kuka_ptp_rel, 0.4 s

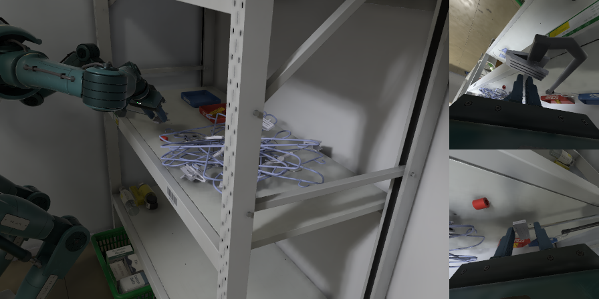R joints 92 82 -103 132 -126 53 -131, 442 -290 56, 61 14 -78, -22 97 0, 40. L joints 42 3 -46 104 48 -90 -11, 419 -113 54, 14 -60 -79, 97 22 0, 7. Torso joints 243. Base. Camera -322 -1239 507, 69 59 -42, 67 -75 5

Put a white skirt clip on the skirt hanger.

R: PTP_REL {A1 1.09, A2 1.16, A3 1.05, A4 1.35, A5 1.90, A6 1.46, A7 -0.97}
R: GRIP(44.3)
L: PTP_REL {A1 -0.02, A2 0.02, A3 0.00, A4 0.10, A5 -0.01, A6 -0.02, A7 0.04}
L: GRIP(0.0)
